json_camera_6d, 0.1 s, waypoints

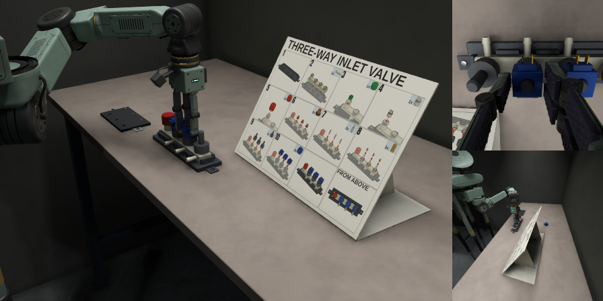R -89 -63 1187, 2 90 43, -54 -35 76, 38. Base. Camera 1391, -2 -90 -44
{"arm": {"position": [-0.089, -0.063, 1.187], "rotation": [-0.839, 0.255, -0.482, -0.544, -0.352, 0.762], "gripper": 0.038}, "base": [0.000, 0.000, 0.000]}

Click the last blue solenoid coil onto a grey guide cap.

{"arm": {"position": [-0.089, -0.082, 1.179], "rotation": [-0.833, 0.255, -0.491, -0.553, -0.353, 0.755], "gripper": 0.038}, "base": [0.000, 0.000, 0.000]}
